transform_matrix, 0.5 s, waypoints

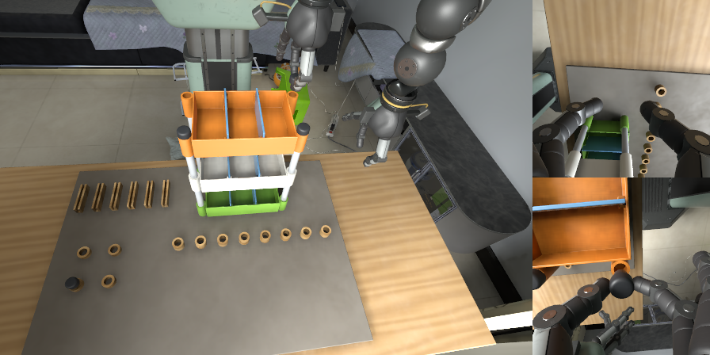R 313 160 1128, -4 0 -100, -100 0 4, 19, tips 0 -19 145, 23 78 145, 0 18 146, -23 87 141. L 401 337 987, 0 0 -100, 100 -1 0, 38, tips 0 29 145, 23 -103 129, 0 -27 147, -23 -102 129. Base. Camera 778 10 1458, -55 14 -82, 12 99 9
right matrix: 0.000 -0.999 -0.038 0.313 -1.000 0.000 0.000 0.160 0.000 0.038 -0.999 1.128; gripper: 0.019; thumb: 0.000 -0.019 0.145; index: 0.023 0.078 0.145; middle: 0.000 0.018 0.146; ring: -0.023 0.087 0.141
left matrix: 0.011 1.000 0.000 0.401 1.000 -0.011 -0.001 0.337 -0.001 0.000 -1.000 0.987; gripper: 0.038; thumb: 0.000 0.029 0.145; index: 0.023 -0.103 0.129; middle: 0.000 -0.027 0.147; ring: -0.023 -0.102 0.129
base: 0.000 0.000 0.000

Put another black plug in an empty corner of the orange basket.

right matrix: 0.000 -0.999 -0.048 0.314 -1.000 0.001 -0.019 0.162 0.019 0.048 -0.999 1.114; gripper: 0.005; thumb: 0.000 -0.008 0.141; middle: 0.000 0.002 0.140; ring: -0.023 0.089 0.140
left index: 0.023 -0.102 0.129
